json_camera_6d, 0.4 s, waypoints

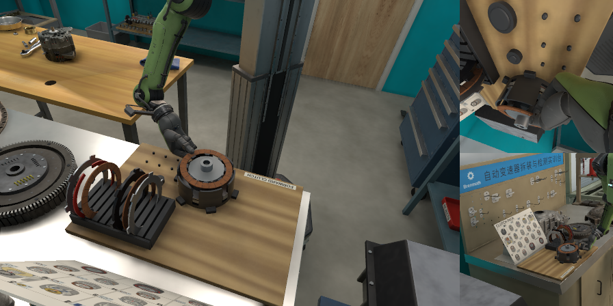R -104 -1 775, 66 40 -63, 12 77 62, 0, tips 15 41 124, 16 54 125, 6 44 63, -10 42 56. Base. Camera 617, 7 -75 -66
{"arm": {"position": [-0.104, -0.001, 0.775], "rotation": [-0.741, 0.486, -0.463, 0.121, 0.775, 0.620], "gripper": 0.000, "thumb": [0.015, 0.041, 0.124], "index": [0.016, 0.054, 0.125], "middle": [0.006, 0.044, 0.063], "ring": [-0.010, 0.042, 0.056]}, "base": [0.000, 0.000, 0.000]}

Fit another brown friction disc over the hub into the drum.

{"arm": {"position": [-0.104, 0.001, 0.784], "rotation": [-0.765, 0.464, -0.446, 0.141, 0.797, 0.587], "gripper": 0.000, "thumb": [0.018, 0.052, 0.120], "index": [0.018, 0.044, 0.121], "middle": [0.006, 0.045, 0.062], "ring": [-0.010, 0.043, 0.056]}, "base": [0.000, 0.000, 0.000]}
